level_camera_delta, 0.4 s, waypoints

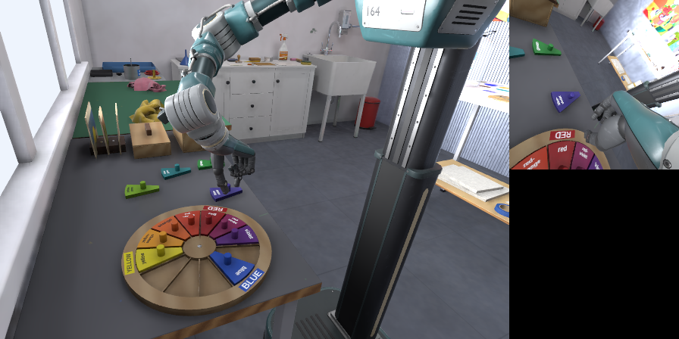R -33 347 588, 9 99 -7, 59 0 81, 12, tips 15 28 124, 15 66 125, 6 44 74, -10 40 66, -21 39 60. Base. Camera 425, 3 46 89, 100 -6 0

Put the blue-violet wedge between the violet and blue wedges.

R489511576507498509499t500500500i500500500m500499499r500501500l500500500 B500500500
